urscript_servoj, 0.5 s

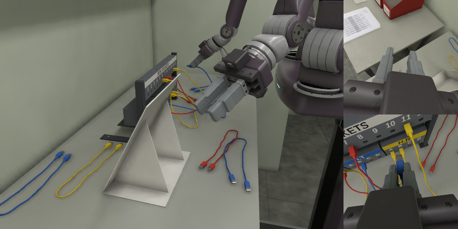R joints 13 19 27 120 -1 -30 0, 495 -286 239, 68 -15 -72, -20 -98 1, 14. L joints 55 -4 27 130 -9 -31 4, 319 526 364, 55 64 -53, 76 -65 -1, 29. Torso joints 794. Base. Camera 263 987 563, 24 -88 -41, -97 -26 -1
servoj([0.2265, 0.3338, 0.4634, 2.0939, -0.0189, -0.5196, -0.0049]) # right
rq_move(218) # right
servoj([0.9574, -0.0754, 0.4726, 2.2705, -0.1544, -0.5410, 0.0734]) # left
rq_move(177) # left
set_torso([0.794])
set_base([0.000, 0.000, 0.0000])

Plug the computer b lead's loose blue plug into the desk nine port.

servoj([0.2165, 0.5195, 0.4306, 1.9044, -0.3194, -0.4942, 0.1366]) # right
rq_move(255) # right
servoj([0.9591, -0.0752, 0.4724, 2.2707, -0.1584, -0.5413, 0.0759]) # left
